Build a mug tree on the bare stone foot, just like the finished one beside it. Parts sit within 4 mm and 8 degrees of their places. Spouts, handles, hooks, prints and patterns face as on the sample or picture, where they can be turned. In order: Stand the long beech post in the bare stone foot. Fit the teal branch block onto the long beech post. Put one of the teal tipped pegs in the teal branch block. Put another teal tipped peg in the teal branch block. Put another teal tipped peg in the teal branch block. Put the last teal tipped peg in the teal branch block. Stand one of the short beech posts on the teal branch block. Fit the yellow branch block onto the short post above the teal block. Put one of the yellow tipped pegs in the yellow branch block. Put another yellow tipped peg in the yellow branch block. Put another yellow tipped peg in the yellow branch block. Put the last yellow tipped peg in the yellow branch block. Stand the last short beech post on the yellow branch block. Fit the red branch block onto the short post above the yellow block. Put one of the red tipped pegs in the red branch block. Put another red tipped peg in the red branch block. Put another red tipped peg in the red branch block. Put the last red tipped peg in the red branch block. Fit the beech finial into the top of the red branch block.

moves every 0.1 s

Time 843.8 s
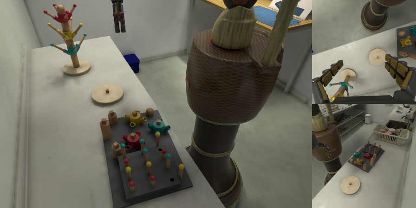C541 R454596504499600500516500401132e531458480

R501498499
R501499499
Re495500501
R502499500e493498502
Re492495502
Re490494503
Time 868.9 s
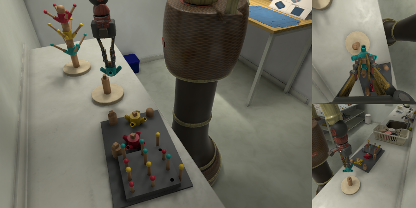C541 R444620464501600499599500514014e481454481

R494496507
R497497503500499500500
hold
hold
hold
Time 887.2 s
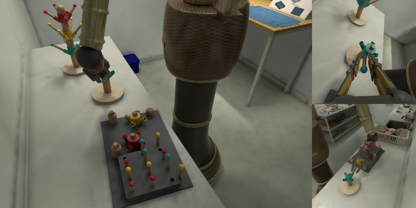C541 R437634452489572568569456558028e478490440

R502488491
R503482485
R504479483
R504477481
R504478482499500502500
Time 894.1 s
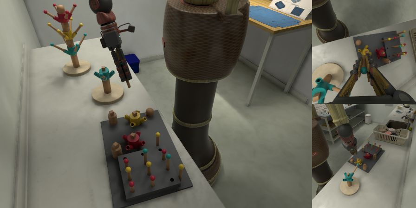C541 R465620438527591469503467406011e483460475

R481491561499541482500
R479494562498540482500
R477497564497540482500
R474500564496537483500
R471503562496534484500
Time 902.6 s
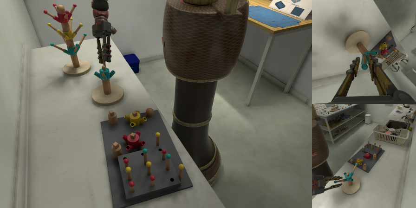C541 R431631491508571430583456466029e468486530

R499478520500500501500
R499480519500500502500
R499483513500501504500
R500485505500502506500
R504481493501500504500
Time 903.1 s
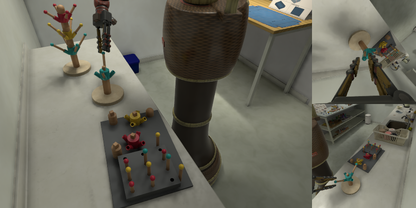C541 R430621499503571429585460464029e474478534

R508474481503498500500
R513469469505496497500
R519469459506495495500
R526474450508493495500
R532482444509492495500
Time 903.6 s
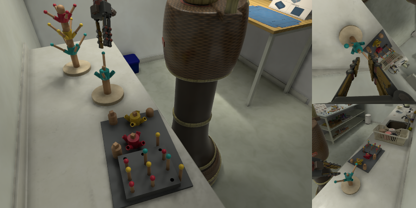C541 R437608483511577437585460466029e481463520

R536493441510491495500
R537502442511491496500
R536511443511491498500
R535516443511490500500
R535520443512490501500
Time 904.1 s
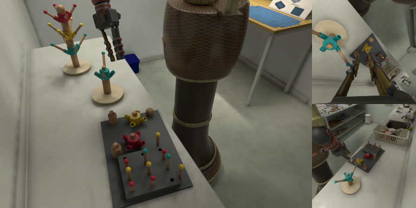C541 R454609455522586455588462471029e487457495

R533521442512491503500
R531523442511491504500
R528522442510491505500
R526522441510491506500
R525521439509491507500
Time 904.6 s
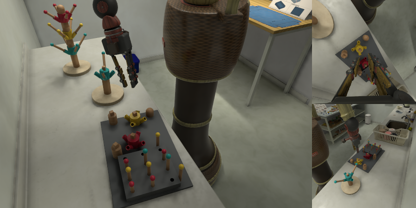C541 R470621424522595479594474479029e493461465

R523520438508492508500
R521518437506492508500
R519516436505493508500
R518515435505494508500
R516513434504494508500
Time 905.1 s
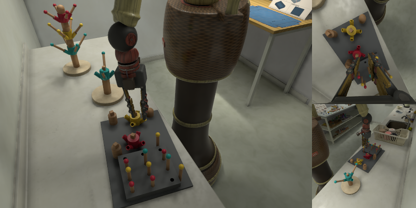C541 R483632387509600496599491492029e504472436

R514510436503495507500
R511507445502496505500
R508506457501498504500
R505505476
R502505490
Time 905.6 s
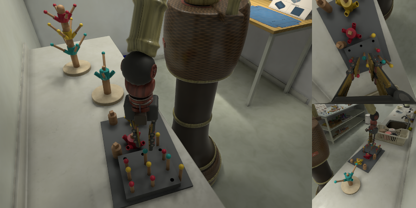C541 R488637361500600501600500497029e512484421

hold
R500500500
hold
hold
hold
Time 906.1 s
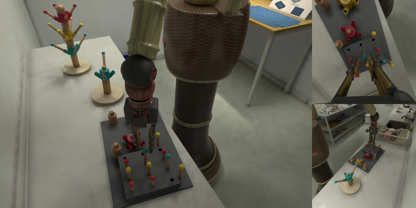C541 R488639360500600500600500497029e512485421

hold
hold
hold
R501498502
R501498503
R500498504500499500500
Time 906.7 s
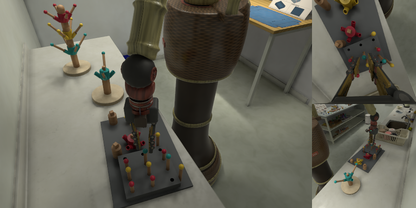C541 R488639361501600500600500497029e512485421

hold
hold
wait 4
R502504501499500501500
R503511500499500503500
R503520501499500503500
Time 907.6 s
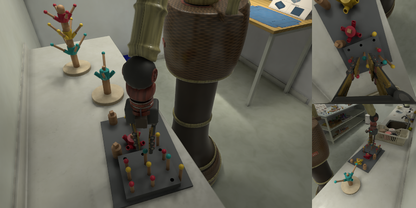C541 R488641361499600500600501498029e513487420

R502527500499500502500
R500532501
R499532502499500501478
R499525502
R501517502
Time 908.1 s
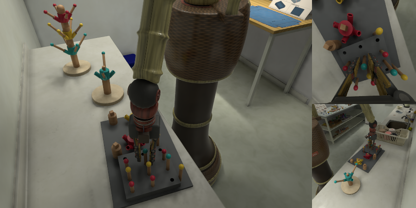C541 R488657361497600499600503498029e512499417

R501507501
hold
hold
R501498502500500500487
hold
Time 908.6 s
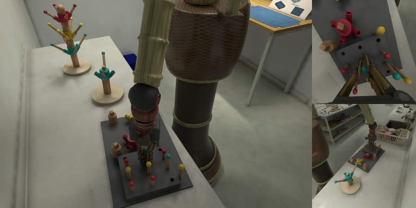C541 R488659361497600499600503498011e512501416

hold
hold
hold
hold
R501490501
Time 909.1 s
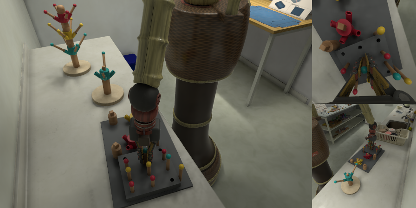C541 R488659361497600499600503498011e512501416

R501482501
R501475501500502500500
R501472504499504500500
R499469512497510499500
R497469522495516499500
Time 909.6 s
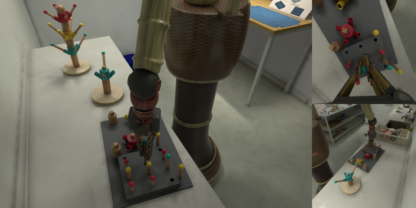C541 R488648362497600497600503491011e512490420

R495470533493525499500
R493472542491533499500
R492475545490538499500
R492480545490540499500
R494485538491537499500
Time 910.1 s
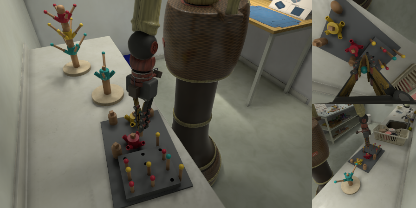C541 R484635382493598482578495438011e510471435

R495489532492533499500
R494491529492531498500e496489512
R493491533490534497500
R492491538488539496500
R491491541486542495500
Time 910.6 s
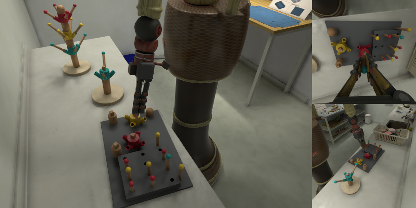C541 R480630399483595473526478406011e509464446

R491492540485542495500
R492494538485541494500
R491495537484541494500
R491495537484541495500
R491496538484541496500
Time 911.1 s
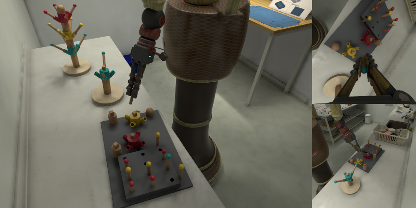C541 R475627418470588464455453424011e506463457

R490497540484541496500
R490497541483541497500
R489497542483541498500
R489498544482541499500
R488499546481540499500
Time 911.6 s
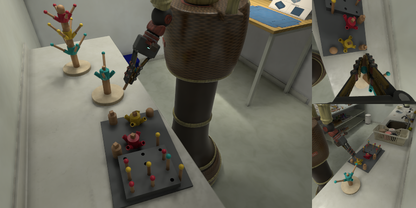C541 R469626439449579467418443490011e504467463

R488499549480540499500
R487499553481539498500
R487499555483536498500
R488500552487530499500
R490501546493524499500
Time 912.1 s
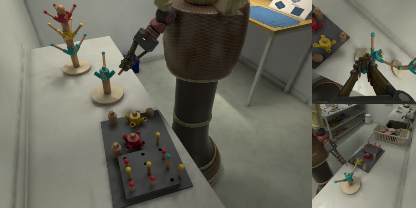C541 R462627465435573480432455557011e499472474

R493501532497516500500
R496500519499509500500
R499499509500504500500
R500499505
Re482503489
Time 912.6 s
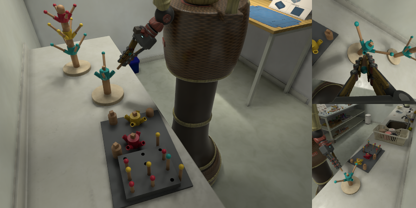C541 R459627475433573488442457569011e496473477

Re483503489
R500499501e489503492
Re495502496
hold
hold
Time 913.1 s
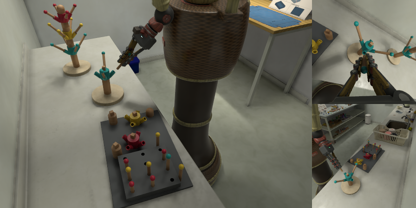C541 R459627475433573488442457569011e492474475

hold
hold
hold
R500499500
hold
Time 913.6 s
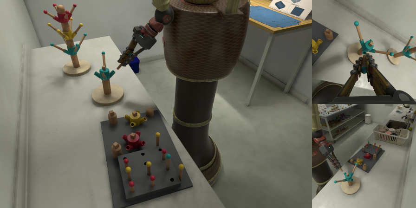C541 R459627475433573488442457569011e492474475

hold
hold
hold
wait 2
R497498500498499503500
R494499498497498505500
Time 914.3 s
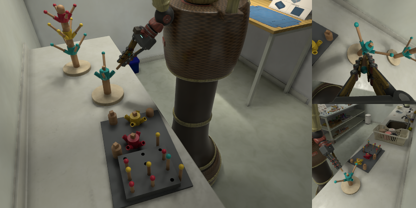C541 R458627475431571487442457569011e492474475

R492502498497498504500
R492505499
R494506500
R496506500503497501500
R498504499517484504500
